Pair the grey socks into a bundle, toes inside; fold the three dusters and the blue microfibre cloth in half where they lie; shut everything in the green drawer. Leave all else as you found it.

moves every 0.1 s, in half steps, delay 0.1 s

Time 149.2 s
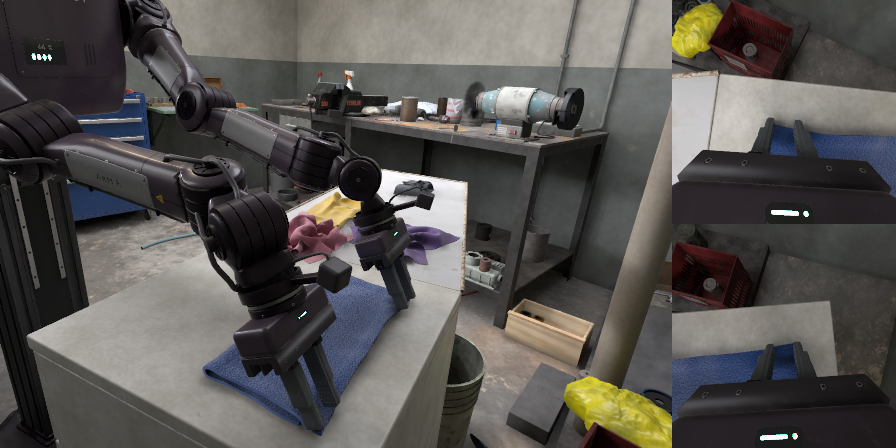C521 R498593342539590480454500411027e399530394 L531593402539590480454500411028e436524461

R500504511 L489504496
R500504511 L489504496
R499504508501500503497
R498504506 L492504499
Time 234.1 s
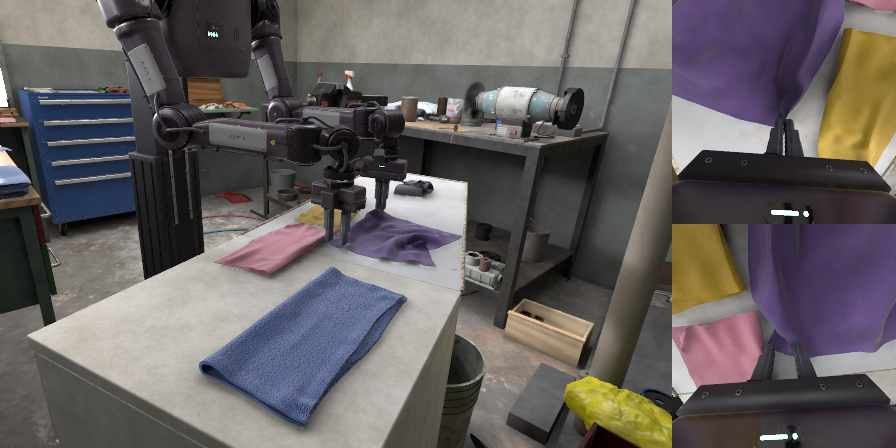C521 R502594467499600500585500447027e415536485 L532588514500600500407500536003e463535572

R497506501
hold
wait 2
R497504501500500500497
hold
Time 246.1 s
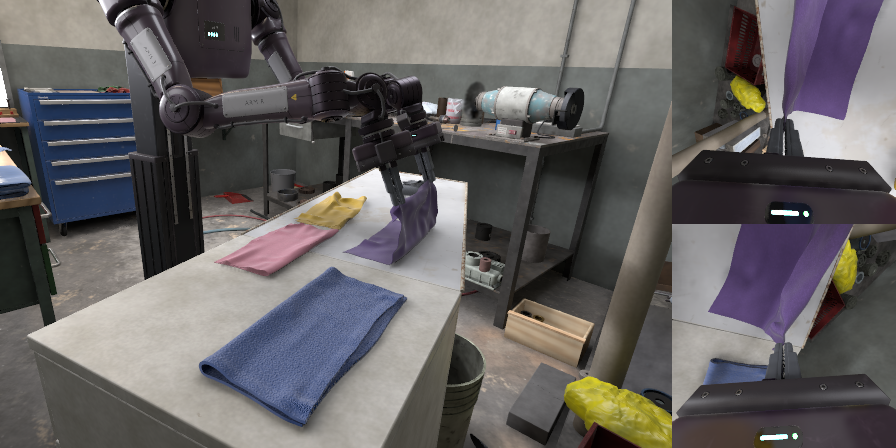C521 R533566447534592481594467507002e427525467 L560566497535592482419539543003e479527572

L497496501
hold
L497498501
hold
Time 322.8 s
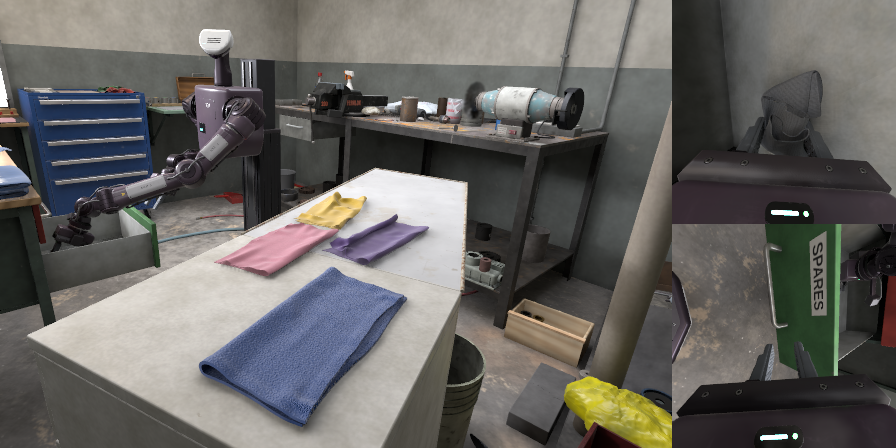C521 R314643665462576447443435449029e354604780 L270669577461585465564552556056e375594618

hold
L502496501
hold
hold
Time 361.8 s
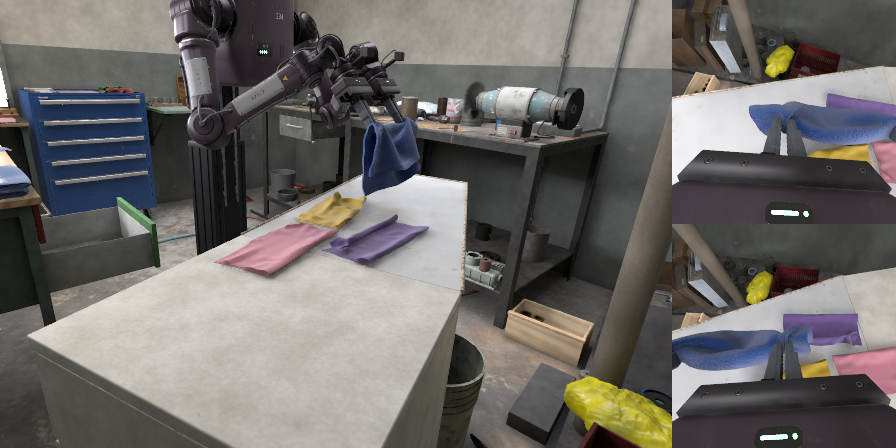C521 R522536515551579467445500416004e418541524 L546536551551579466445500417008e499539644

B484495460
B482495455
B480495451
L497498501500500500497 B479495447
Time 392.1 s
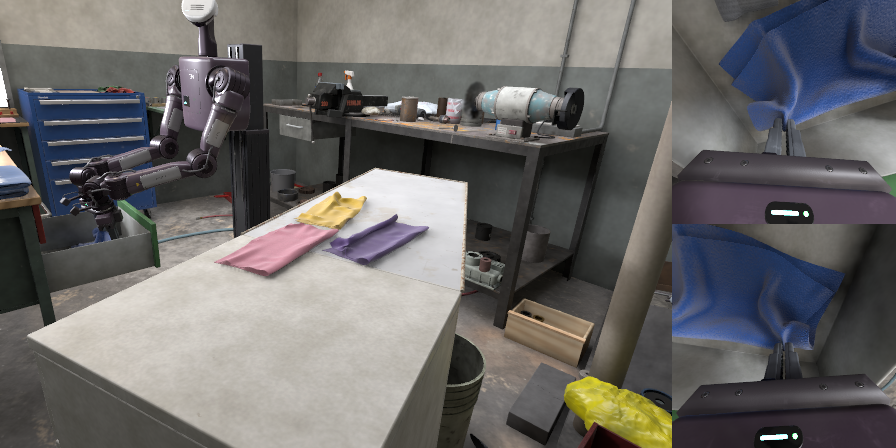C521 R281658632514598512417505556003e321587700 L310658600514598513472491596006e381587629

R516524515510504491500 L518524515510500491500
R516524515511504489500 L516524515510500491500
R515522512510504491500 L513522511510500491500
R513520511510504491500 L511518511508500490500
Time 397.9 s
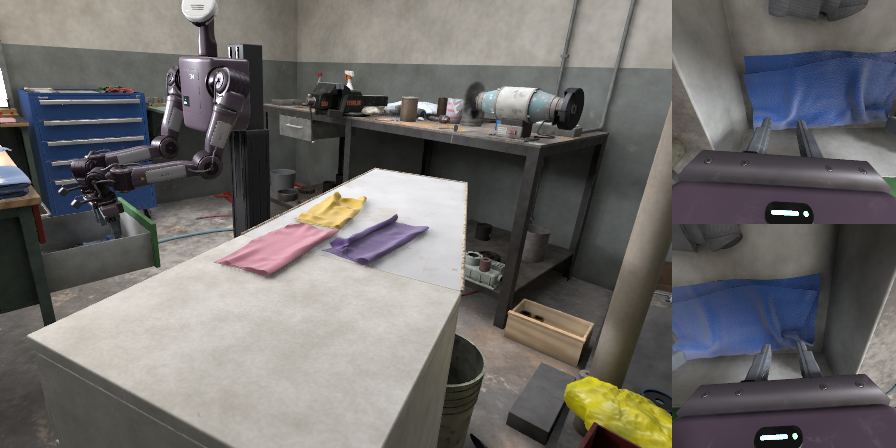C521 R280650631509599507431501572036e322587700 L310650598508599509440498580036e386589633

R477468476488502515500 L472468478486492514500
R475468475487502516500 L471468476486492514500
R474468473487504516500 L469468475486490514500
R477472476489504513500 L472470478487492512500
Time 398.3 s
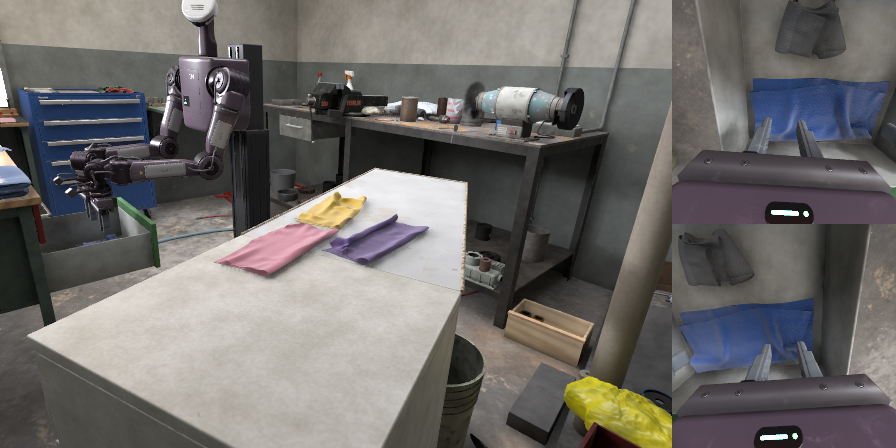C521 R274643625497600498433500574036e320588703 L303643593497600498436499577036e387589631

R485482488493502506500 L484482487493496508500
hold
hold
hold
R502498501 L501496503
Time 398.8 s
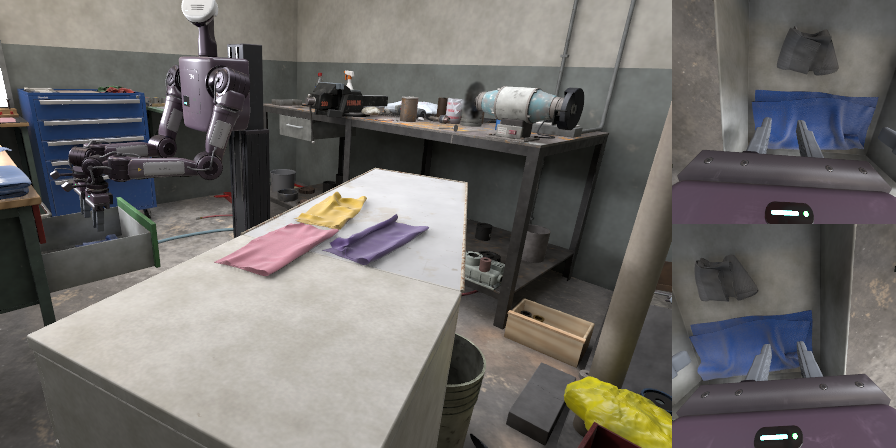C521 R272640622493600494434500575036e318587703 L300640591493600494433500575036e387589629

R502492501e494490498 L501490503e496490494
R502480501e494478498 L502480501e496478494
R500468500e496466499 L502468501e498466495
R501458503e496460499 L502460501e497460497
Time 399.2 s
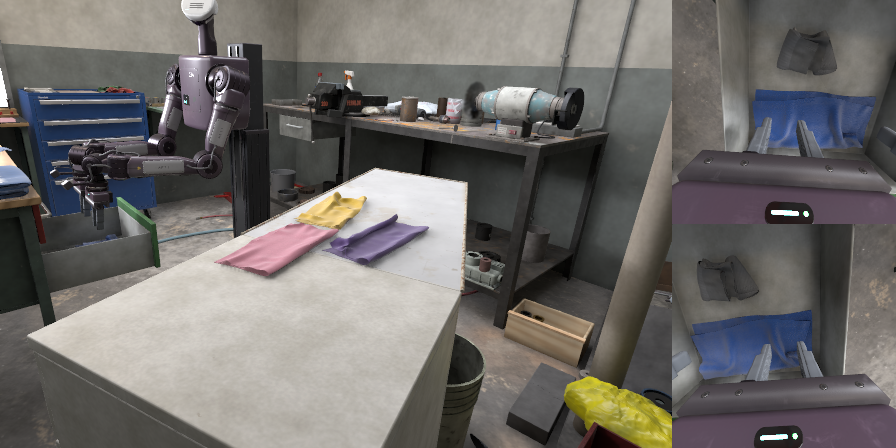C521 R272638622493600494434500575036e318585703 L300638591493600494433500575036e387587628

R501450503e499458497 L502452501e496458499
R502448501e500458496 L502448501e496458500
R502454501e497458497 L501454503e496458499
R500460500e494458498 L501458503e497458497
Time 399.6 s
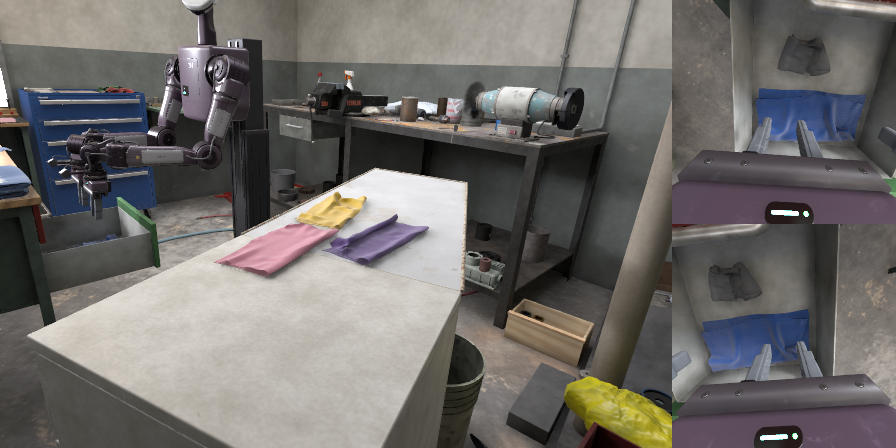C521 R272628622493600494434500575036e318576703 L300628591493600494433500575036e387578629

R500460500e494458498 L500458500e497458497
R502458501e496458499 L500458500e497458497
R501456503e496458499 L501458503e497458497
R501460503e496458499 L501460503e497458497
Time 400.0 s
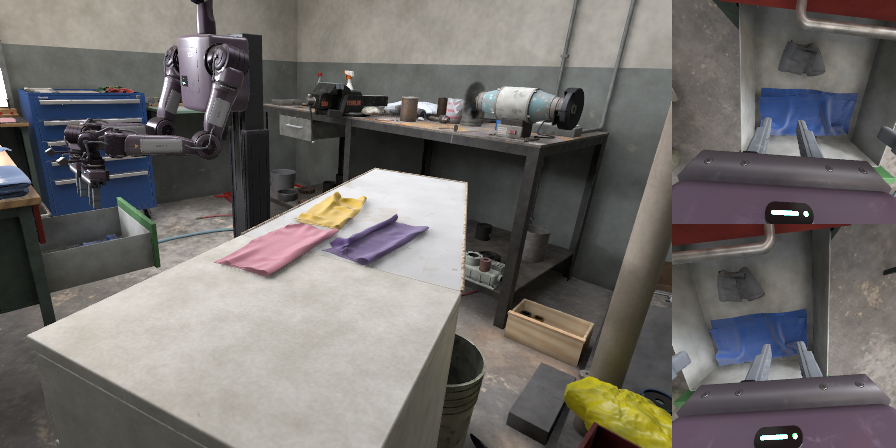C521 R272619622493600494434500575036e318567703 L300619591493600494433500575036e387569629

R502460501e494458498 L502460501e497458497
R502458501e494458498 L502458501e497458497
R502458501e496458499 L502458501e497458497
R502458501e496458499 L502458501e497458497
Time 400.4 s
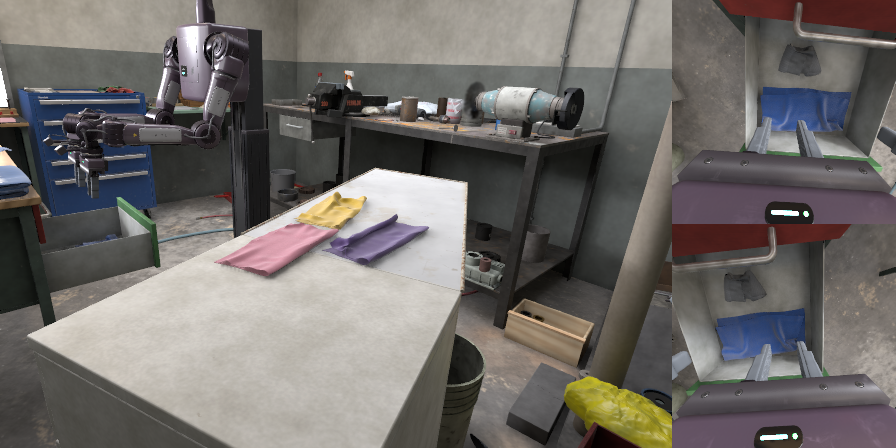C521 R272610622493600494434500575036e318558703 L300610591493600494433500575036e387560629

R501458503e496458499 L502458501e497458497
R501456503e494458498 L502458501e497458497
R502458501e494458498 L501458503e497458497
R500460500e494458498 L501460503e497458497
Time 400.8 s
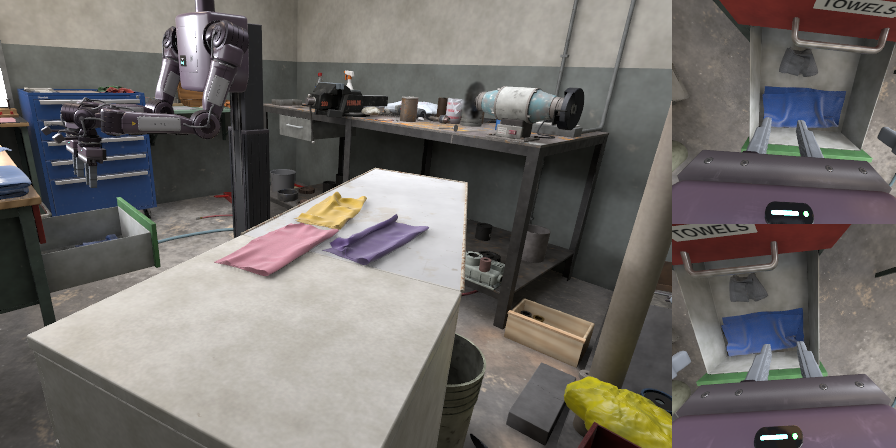C521 R272600622493600494434500575036e318549703 L300601591493600494433500575036e387551629

R502468501e492458499 L502468501e498458495
R501480503e491466501 L502480501e498466493
hold
hold
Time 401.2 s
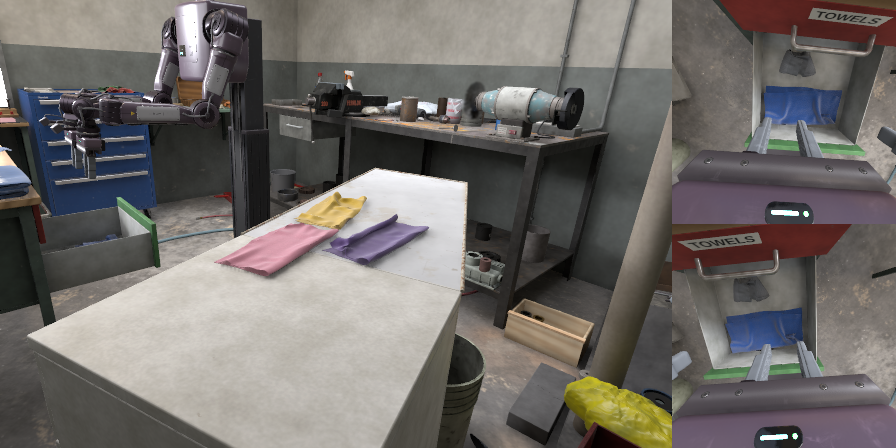C521 R272594622493600494434500575036e318541703 L300594591493600494433500575036e387542628

hold
R502496501
hold
R501494503499500502500 L502494501
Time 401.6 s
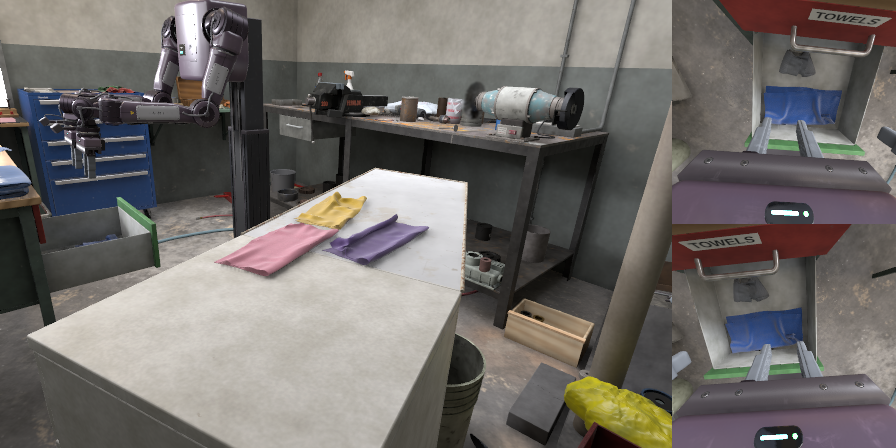C521 R272594622493600494434500575036e318541704 L300594591493600494433500575036e387542628

R499478504496500505500 L500478500496500505500
R494460504493500508500 L500460500493500508500
R493452506493500508500 L500452500493500508500
R495452507493500508500 L497452501493500508500
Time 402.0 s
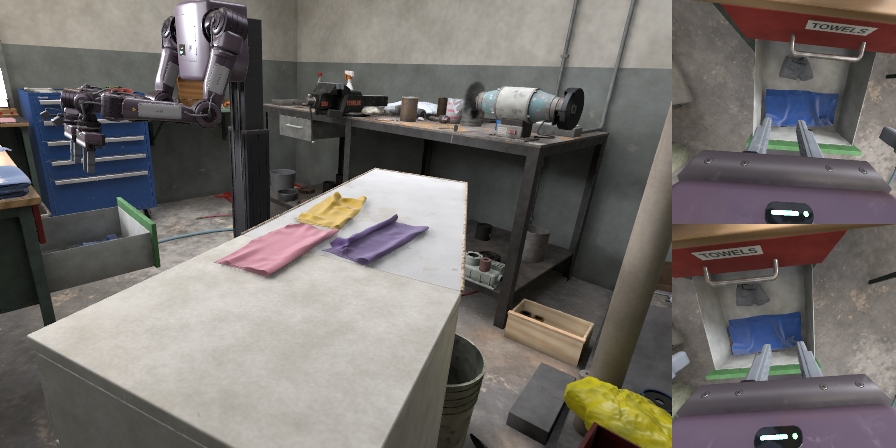C521 R271588623489599490434500575036e319542705 L300588590489599490433500575036e389543629

R494454504493500508500 L497454501493500508500
R491454505493500508500 L498454499493500508500
R493454506492500510500 L498452499493500508500
R493452506492500510500 L498452499492500510500
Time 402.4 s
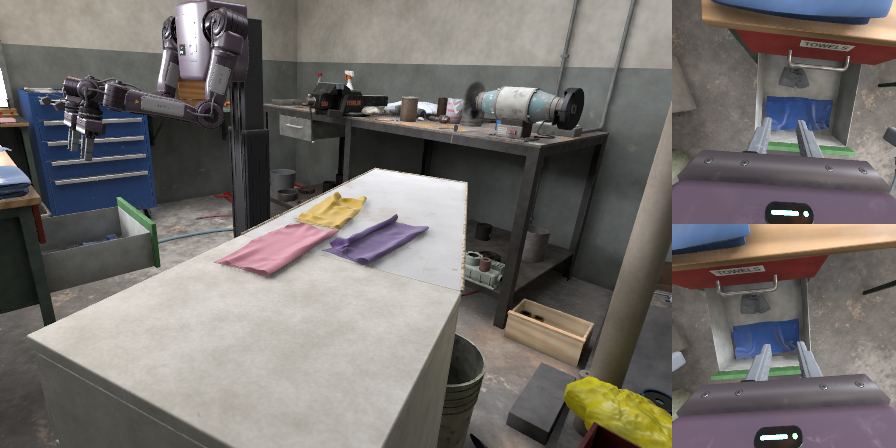C521 R269578624483597484434500575036e321543707 L299578590483597485433500575036e391544629

R493452506493500508500 L498452499490500509500
R494454504493500508500 L499454497491500507500
R494454504493500508500 L499454497493500508500
R494456504493500508500 L498456499494500509500
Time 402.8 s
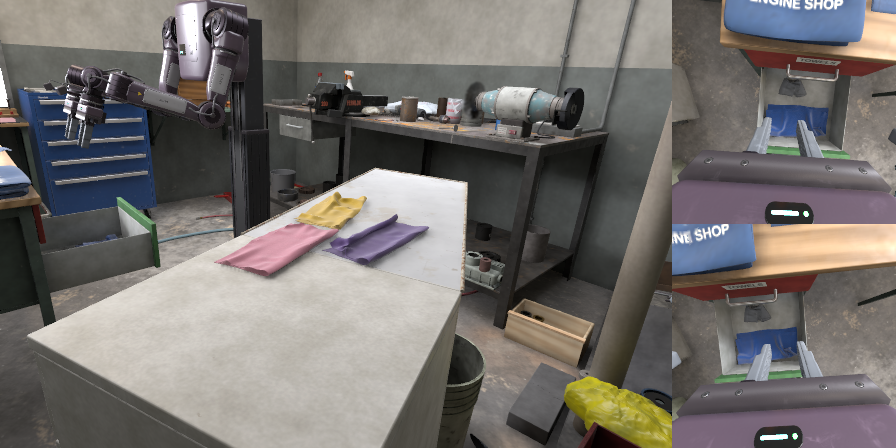C521 R267568625476595479434500575036e322543709 L298568590476595479433500575036e392544628

R497472503 L499472502496500505500
R499490502499500502500
hold
hold
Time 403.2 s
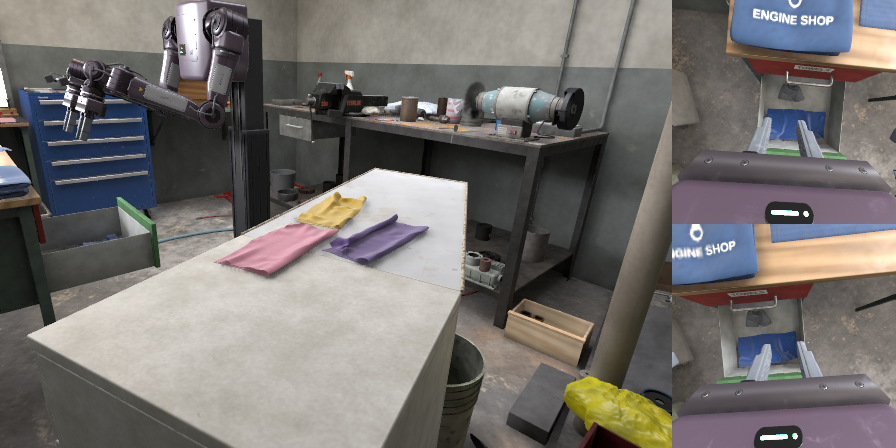C521 R267563625474594476434500575036e322543709 L298563590474594476433500575036e393544628

hold
B501500503
B503501508
B506502514
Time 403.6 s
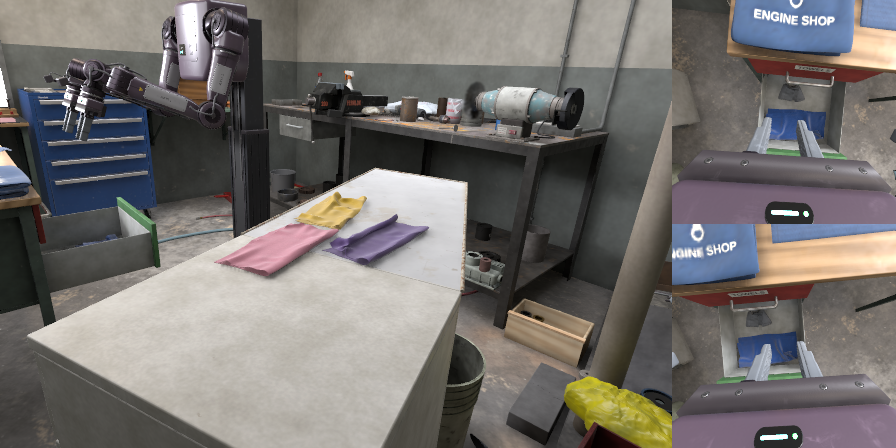C521 R267563624474593476433500574036e322543709 L299563589474593476433500574036e393544628

B508502519
B511503525
B513504530
B515504536
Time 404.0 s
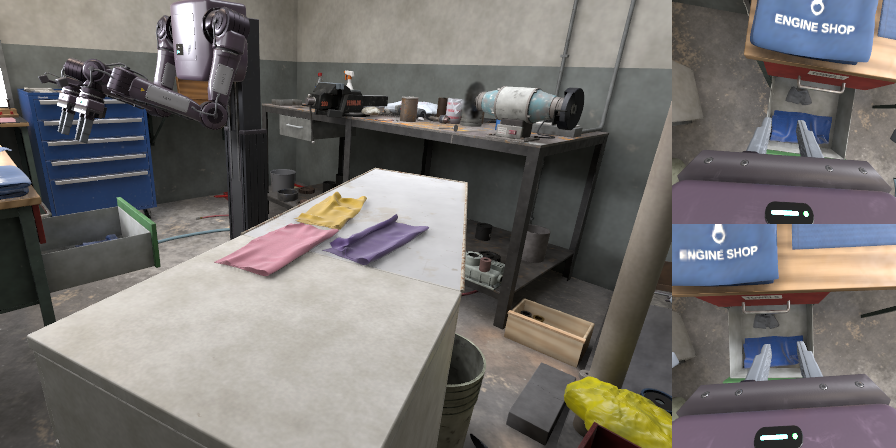C521 R269563613475594474428500570036e319543702 L303563580475594475428500570036e395544625

B516505541
B519506546
B521507550
B522507554
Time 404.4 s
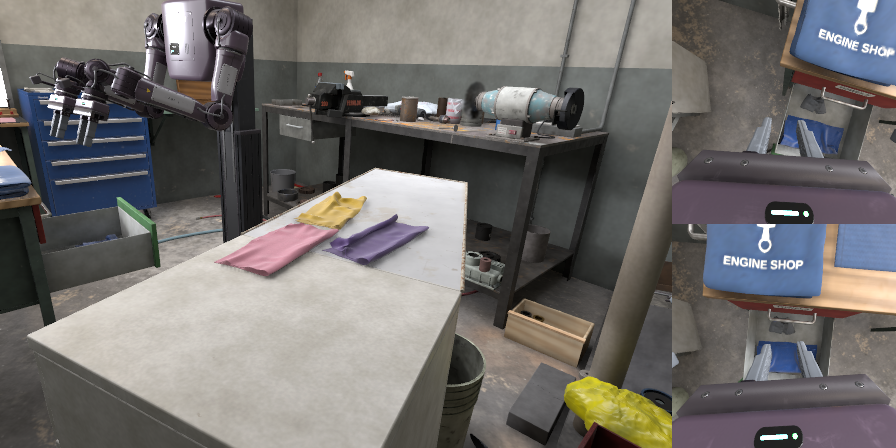C521 R277563591479593471420500560036e315543687 L315563563479593471420500560036e399544620

R502500501 B524508559
B526508563
B527509566
B528509570
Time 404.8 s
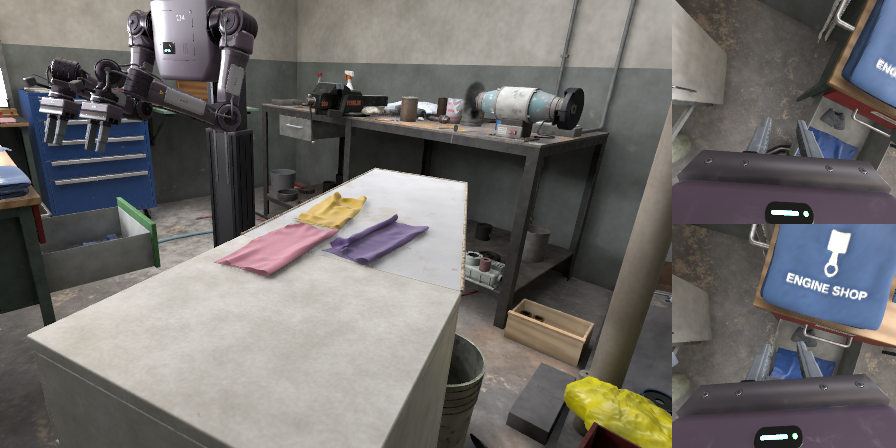C521 R293563563485594468410500544036e312543665 L335563542485594468410500544036e407544614

B530510573
B531511576
B532511578
B532511580
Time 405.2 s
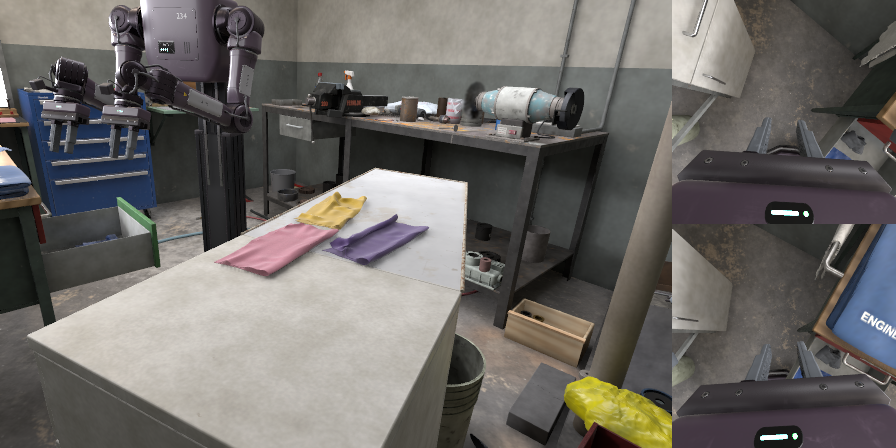C521 R319563532492594466403500522036e315543637 L365563522492594466402500522036e418544608

B533511582
B534512583
B534512583
B534512584
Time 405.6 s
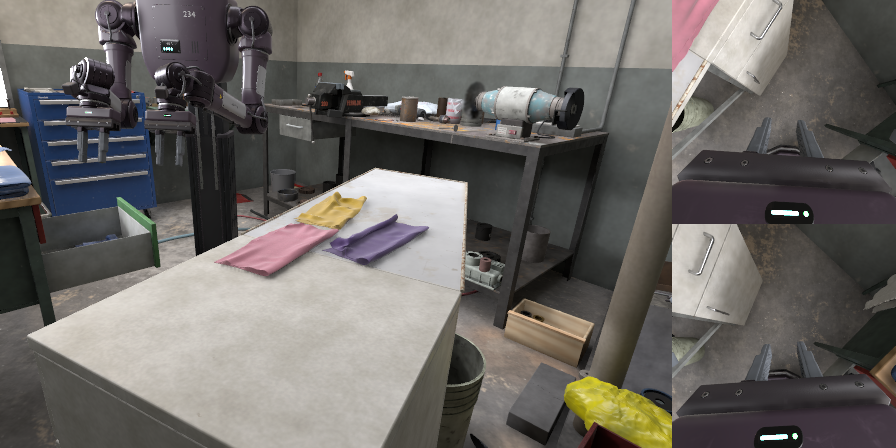C521 R355563507501594465400500497036e325544607 L402563508501594465400500497036e432544605

B534512585
L501498503 B534512584
B534511583
B533511582
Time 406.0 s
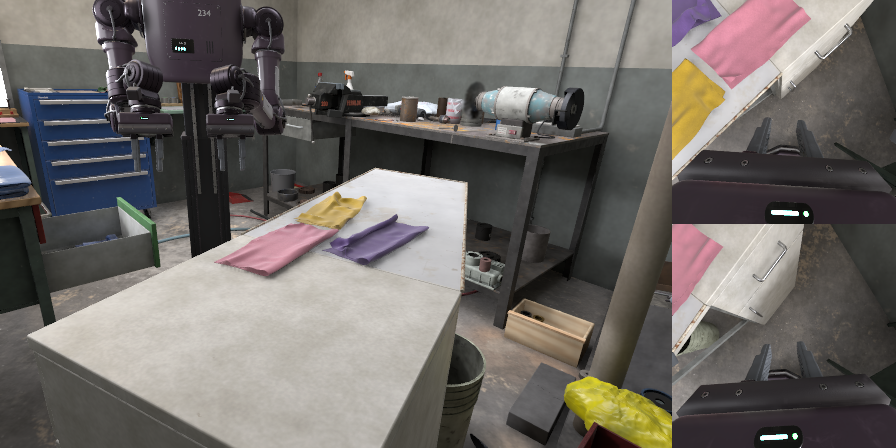C521 R398563491510594466404500471036e342544580 L443563504510594466404500471036e447544606

B532511580
B532511579
B532511577
B531511575
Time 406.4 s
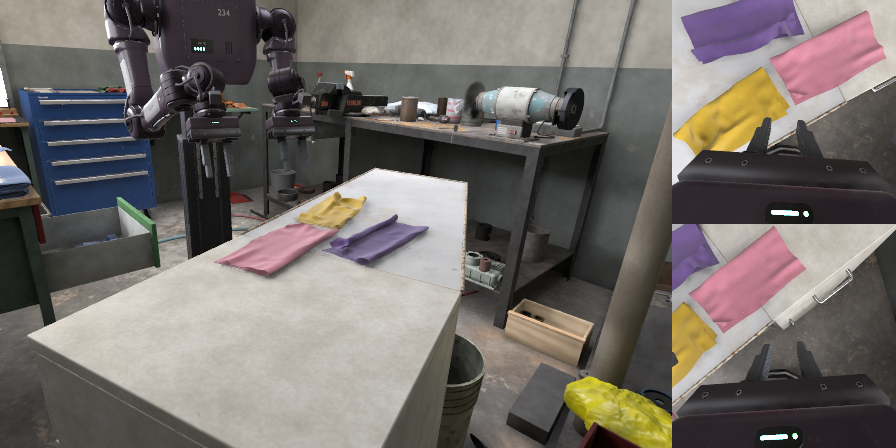C521 R440563486518594470414500449036e365544559 L481563511518594470414500448036e460544610

B529510571
B527509568
B526508565
B525508561
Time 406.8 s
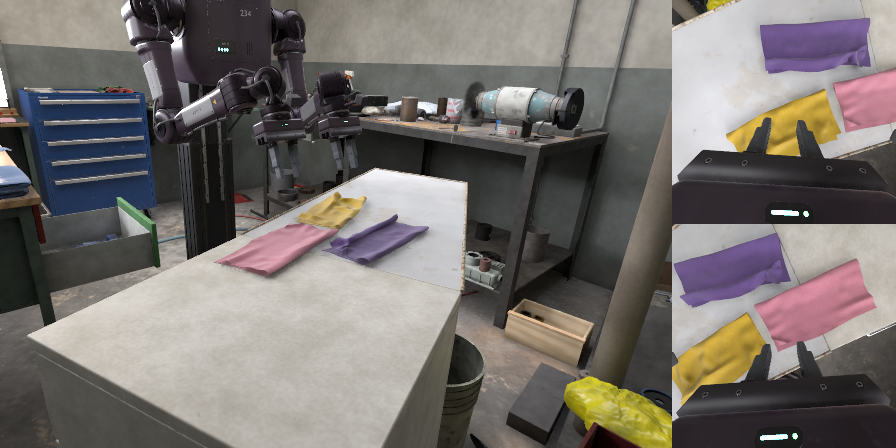C521 R478563491524594474427500431036e390544545 L513563524524594474428500431036e470544616

B523507556
B521507552
B520506548
B518505543
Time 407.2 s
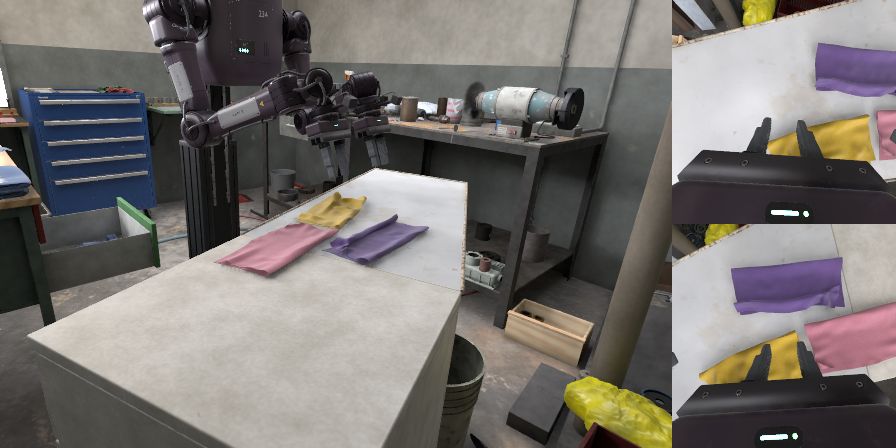C521 R507563501528594479440500420036e411544539 L535563539528594479440500420036e478544623

B516505538
B513504533
B511503527
B509502522
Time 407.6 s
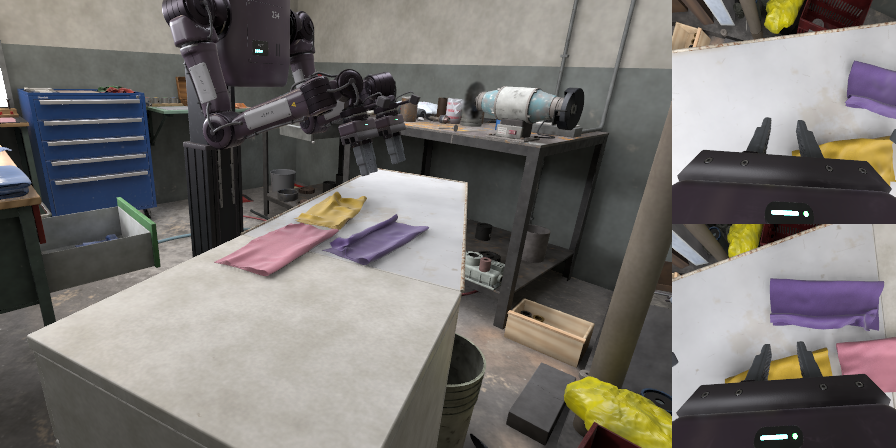C521 R524563509530594482450500414036e426544536 L548563550530594482450500414036e482544628

B507502516
B504501511
hold
B501495501
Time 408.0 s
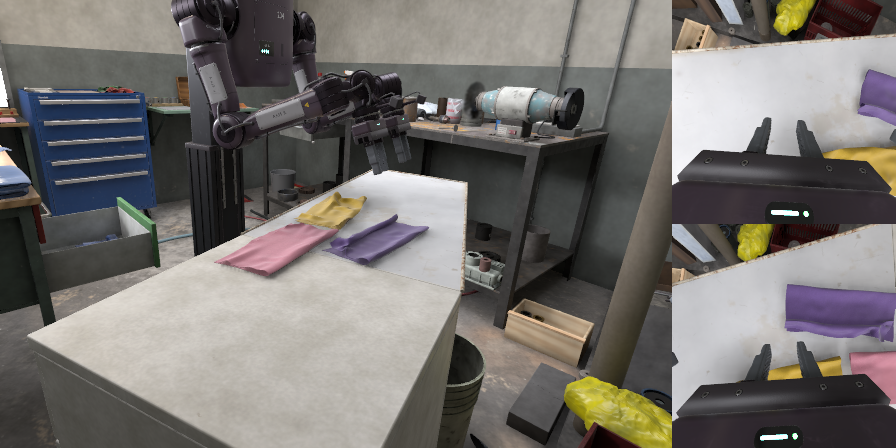C521 R531563513531594484453500412036e432544536 L553563555531594483454500411036e484544630

B501483500
B502468500
B502456500
B503450500
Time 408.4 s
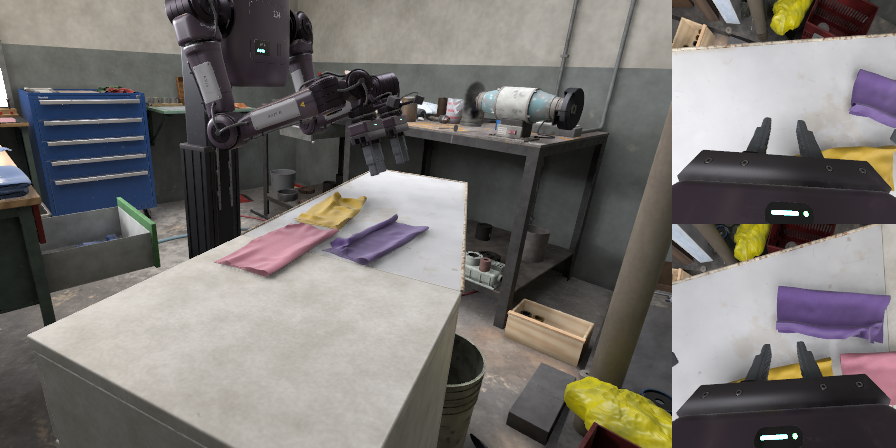C521 R527563506531593483453499411036e429544529 L549563548531594483454499411036e481544624

B503450500
B502455500
B501465500
B501478500
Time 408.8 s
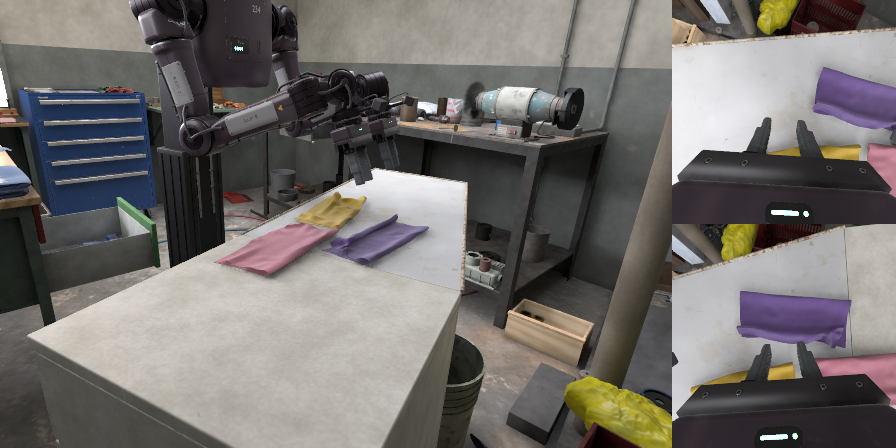C521 R517564485532594484453501411036e420544510 L539563527531594484454500411036e471544605

hold
hold
hold
hold
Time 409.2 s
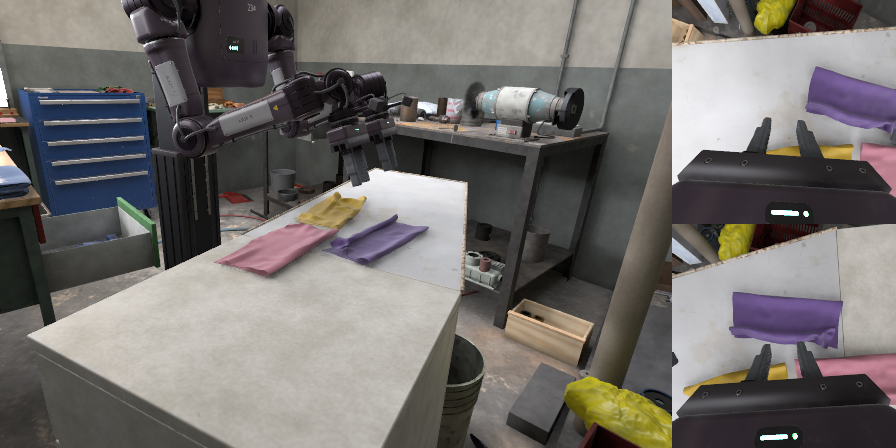C521 R516563483531594483454500411036e418543505 L539564525531594483454500411036e469544600

hold
hold
hold
hold
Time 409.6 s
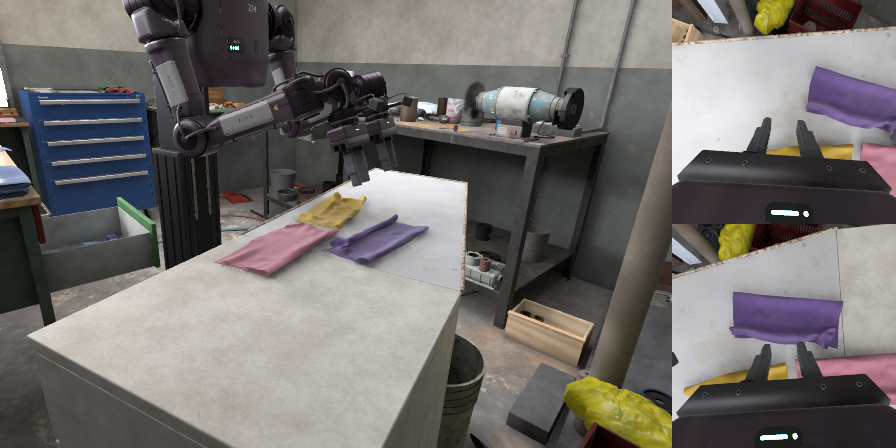C521 R516563482531594484453500412036e418544505 L538563524531594484454500411036e469544600

hold
R488512515501498503503 L487512516501498503504
R477524525502496507500 L475524531502498507500
R473528530503496510500 L468530537503496510500
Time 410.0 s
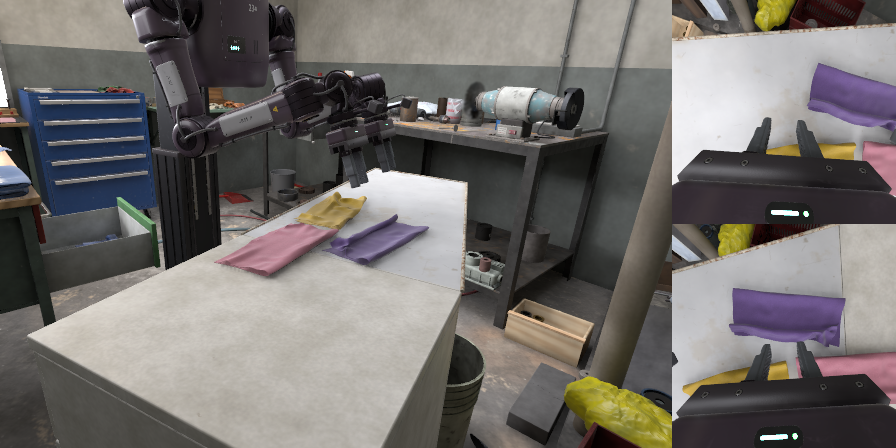C521 R515565484530594485454500411036e417544506 L536566527530594485454500411036e468544600

R474528528503498508500 L468528537503496508500
R474532528503498508500 L470530538503496508500
R474530528503496510500 L471530536503496508500
R474530528503496510500 L471530536503496510500
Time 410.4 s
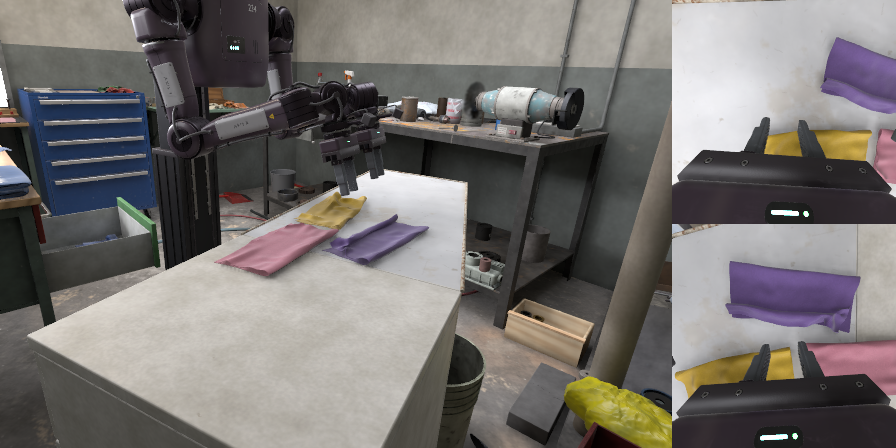C521 R509572491524596487456499410039e413545508 L530572535524596487457499410040e460546605

R474530528503496508500 L471528536503496510500
R474530528503496508500 L469528535503498508500
R475526527503496508500 L472526532503498508500
R485516516 L483516521
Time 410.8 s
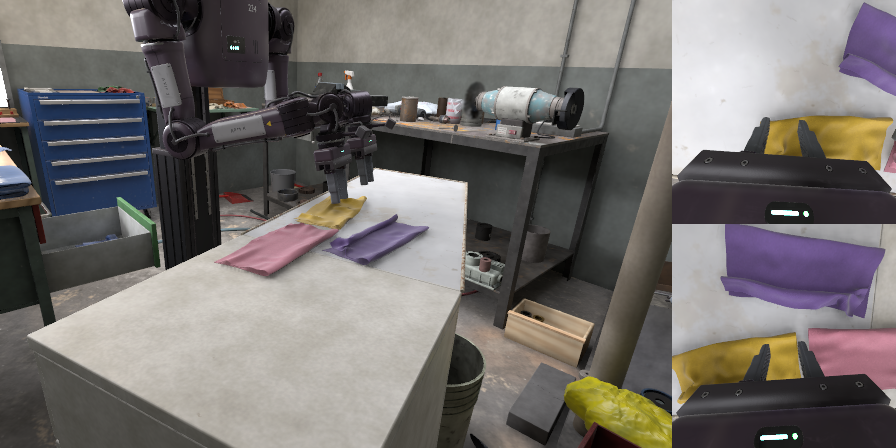C521 R504579497518598490459499409039e409546511 L524579543518598490459498409040e453547609

hold
hold
R498498499 L500500500
R497500501499500502500 L497502501502498501500
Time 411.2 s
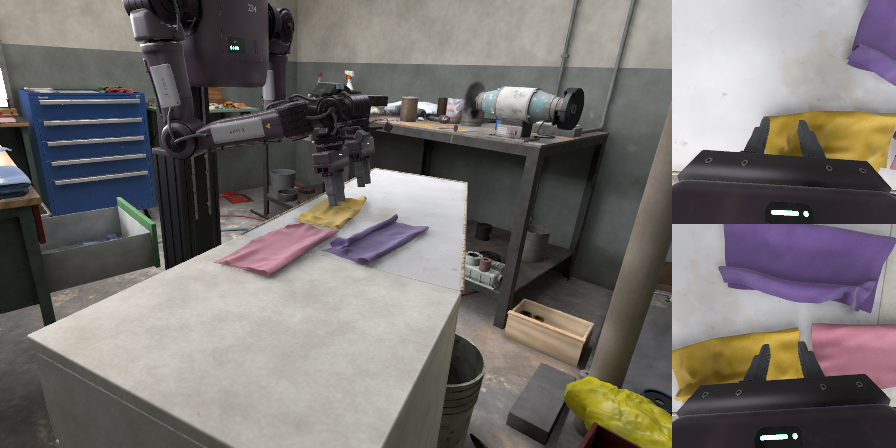C521 R503580498517598491460499408039e408546511 L523580544517598490460498409040e450547610

R504514501502500505500 L497514503503496503500
R511528500503500508500 L497528503503492508500
R513532501505498509500 L499534502503490510500
R511530500505498509500 L499530502503490510500
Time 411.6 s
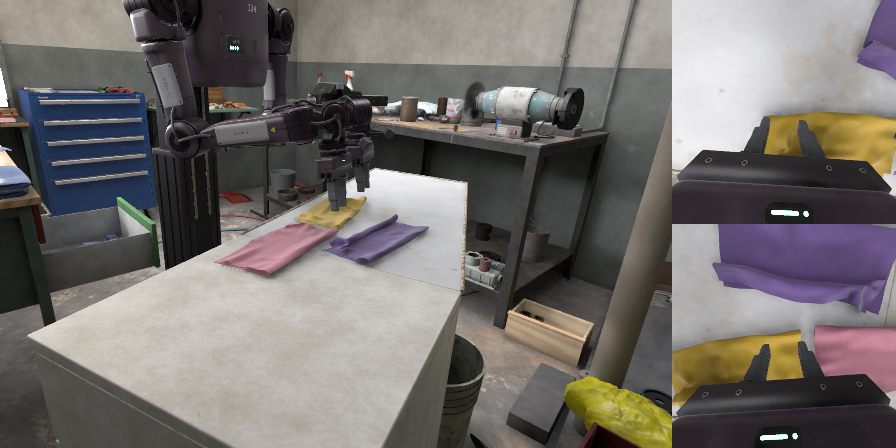C521 R505585498513599493460498408039e411546511 L523585545513599493464498407040e451547609

R506526500505500509500 L497524501503492510500
R504520500503500508500 L495520502503492508500
R500518500502500505500 L497518501504494506500
R500516500502500505500 L499516502502498505500
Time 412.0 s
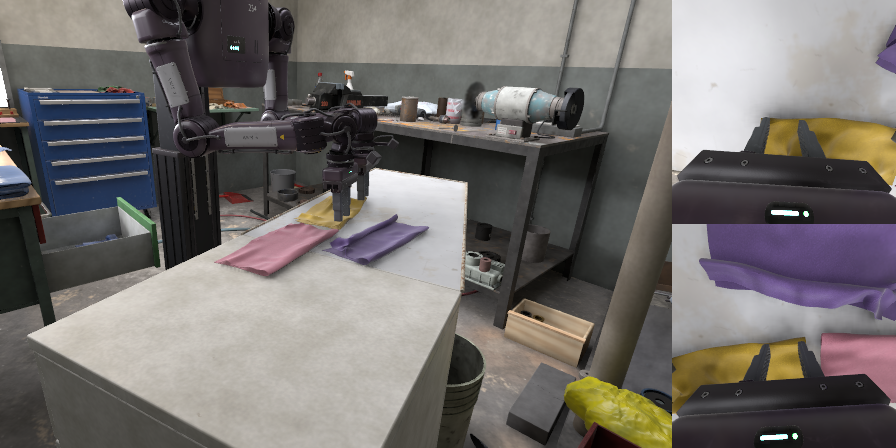C521 R506590498506600496461499408039e416544511 L523590545506600497470499405040e452547607

R500514500 L500514500500500504500
R500510500501500503500 L498512499501500503500
R498508499503500503500 L497508501503500503500
R498506499503500503500 L497506501503500503500
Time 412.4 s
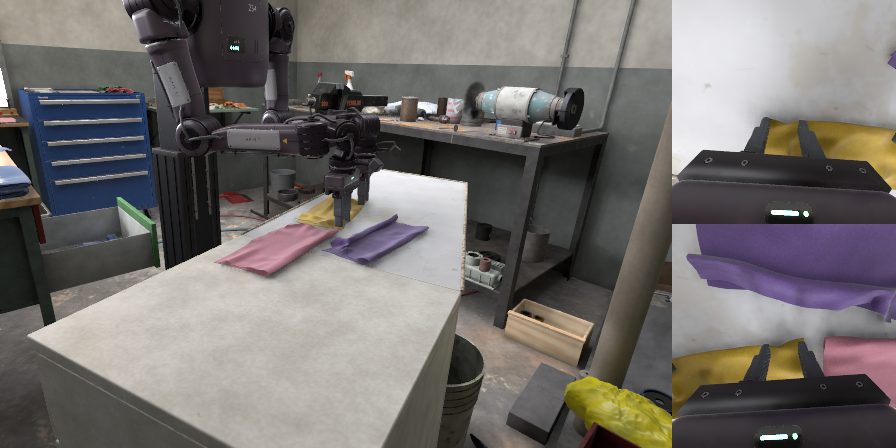C521 R507594498503600498461499408039e417544510 L523594545503600498470499404040e453547605

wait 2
R497502501
R497502501500500500497 L498502499500500500497
hold
R499502502 L496502499
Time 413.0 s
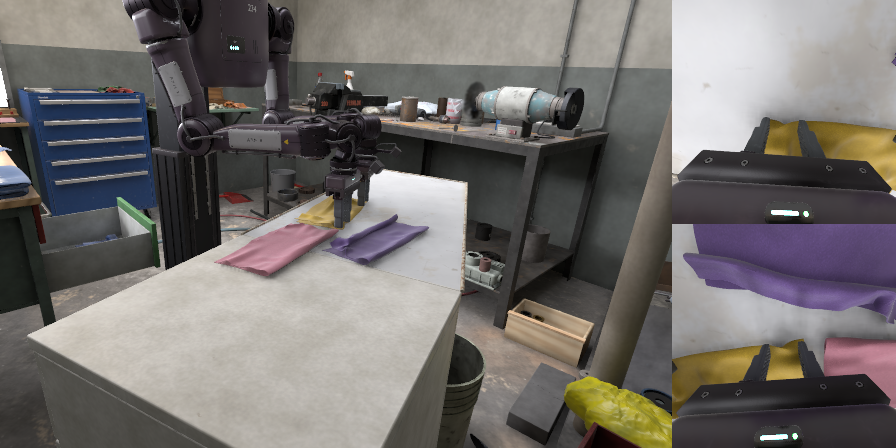C521 R507594498502600499461500408039e418544510 L523594545502600499470500404040e454547605

R499502504 L497502497
R499502504 L497502497500500500497
R499502504500500500497 L497502497
R500500504 L497502497498500499497
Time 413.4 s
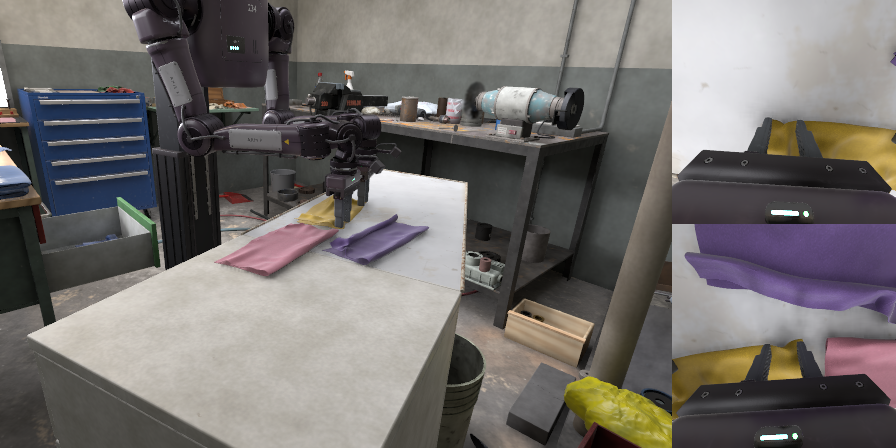C521 R507594499502600499461500408036e418544510 L523594544502600500470500404035e455547604

R500500504500500500497
R499502504 L497502497500500500497
R499502504500500500497
R499500504 L497502497500500500497
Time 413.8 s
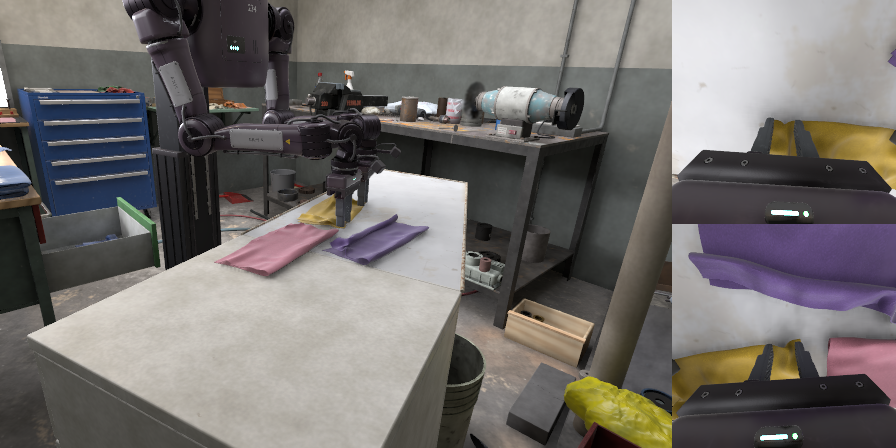C521 R507594499502600499461500408031e419544510 L522594544502600499470500405029e455547604

R499500504500500500497
R500502504 L497502497498500499497
R500502504500500500497 L497502497
L497502497500500500497
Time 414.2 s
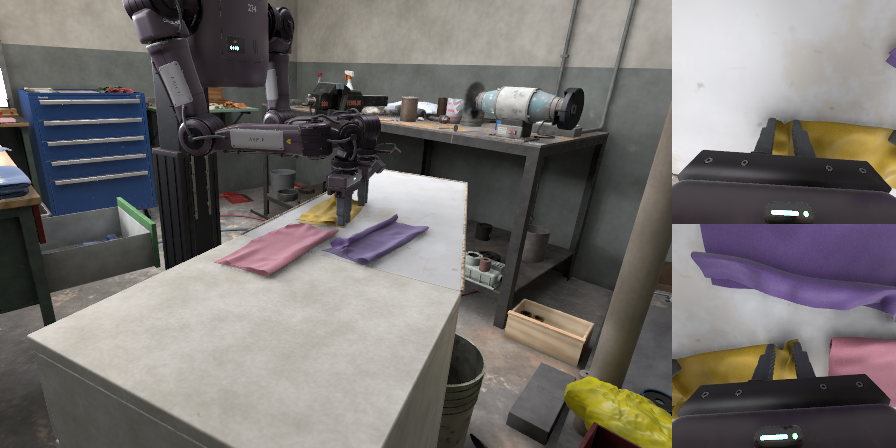C521 R508594500502600499461499408025e419543510 L522594543502600499470500405023e455547604

R499502504500500500497 L497502497
R499502504 L497502497500500500497
R499502504501500498497 L497502497
R499500504 L497502497498500499497
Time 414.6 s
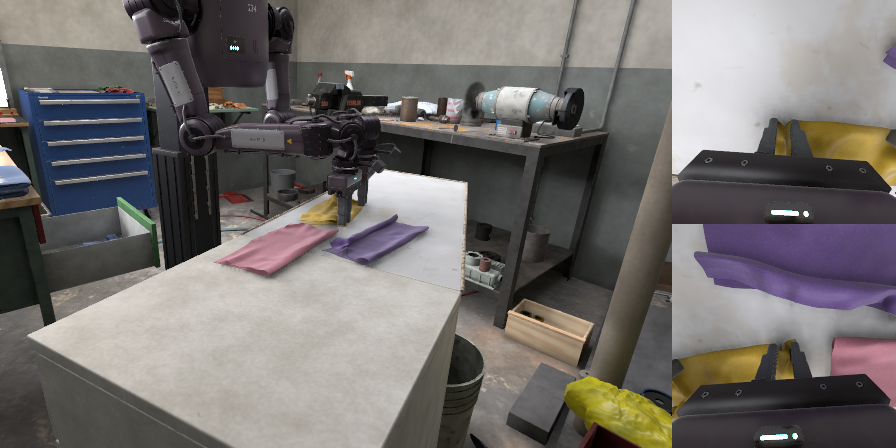C521 R508594501501600499461499408019e419543510 L522594542502600500470500405018e455547604

R499500504500500500497 L497502497
R500502504 L497502497500500500497
R499502502500500500497
L496502499500500500497
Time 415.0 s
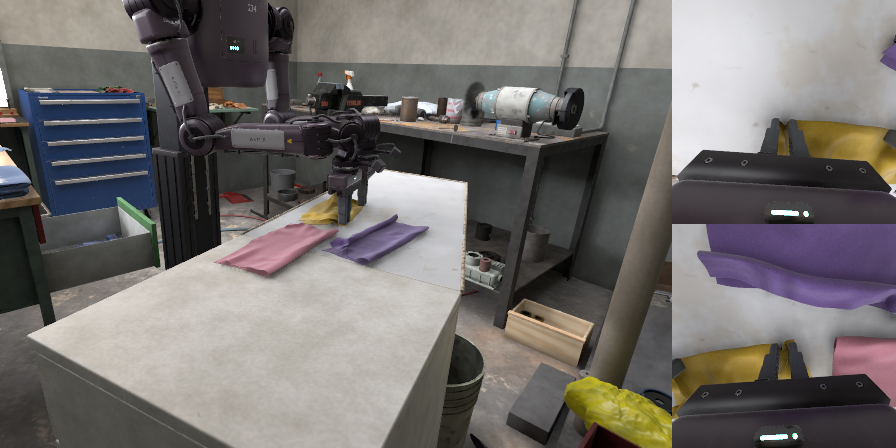C521 R508594501502600499461499408014e419543511 L522594542502600499470500405013e455547604

R497502501500500500497
L497502501500500500497
hold
L499502502498500499497
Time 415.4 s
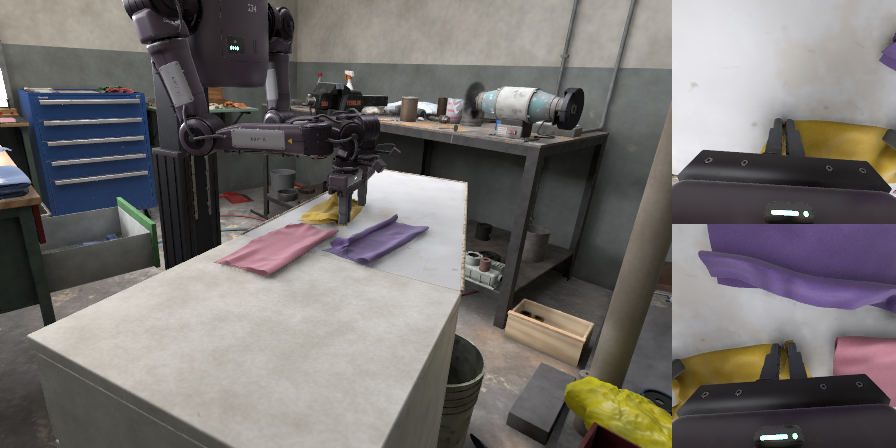C521 R508594502502600499461499408011e419543511 L522594541502600499470500405005e455547604

hold
hold
R498500499500500500496
hold
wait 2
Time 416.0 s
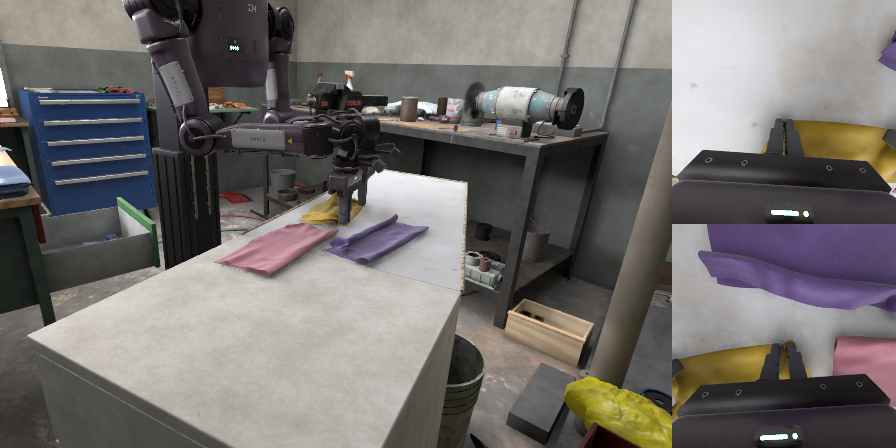C521 R508594502502600499461499408010e419543511 L522594541502600499470499405003e455547604

R497500501500500500492
L497500501
R500500500500500500497
R500498500501500498500
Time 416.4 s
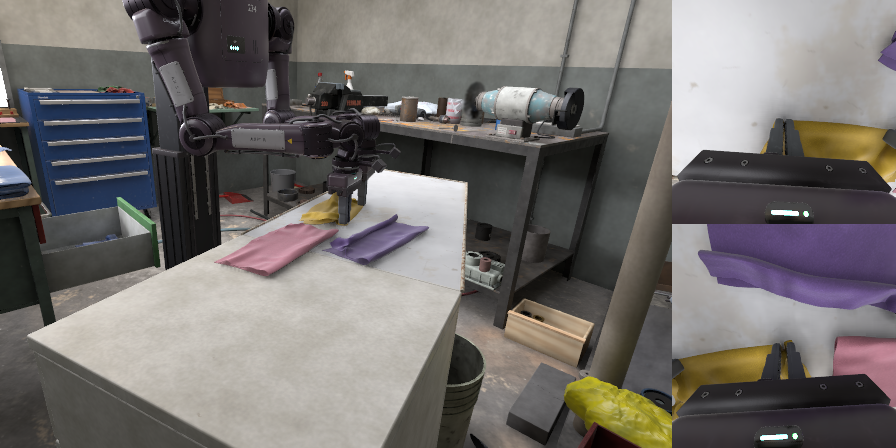C521 R508594502502600499461499408009e419543511 L522594541502600499470499405003e455547604

R498494499498502495500 L499494502499500497500
R497488501495502491497 L499488502497502492500
R497476501495502490500 L500476500494504489500
R497466501495502490500 L503468499494504489500
